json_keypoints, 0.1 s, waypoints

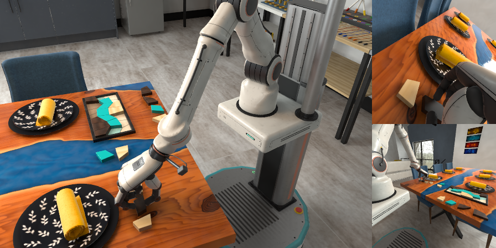R 666 124 11, -1 0 -100, 97 -24 -1, 13, tips 25 41 154, 25 90 156, 9 61 100, -14 57 90, -30 56 81. Base. Camera 897 762 798, -44 -69 -57, -84 54 0
{"arm": {"points": [667.6, 123.6, 131.2, 650.4, 127.7, 11.4, 682.2, 120.0, 11.0], "thumb": [24.5, 41.3, 154.3], "index": [24.7, 90.1, 156.2], "middle": [9.0, 60.7, 100.4], "ring": [-13.7, 57.3, 89.8], "little": [-29.9, 56.4, 81.0]}, "base": [0.0, 0.0, 0.000]}

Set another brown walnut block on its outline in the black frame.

{"arm": {"points": [667.4, 122.5, 146.9, 656.5, 125.5, 27.0, 675.9, 120.7, 26.8], "thumb": [25.2, 49.3, 152.2], "index": [25.6, 82.1, 153.3], "middle": [9.0, 61.1, 93.1], "ring": [-14.1, 58.3, 83.3], "little": [-29.6, 57.5, 75.8]}, "base": [0.0, 0.5, 0.000]}
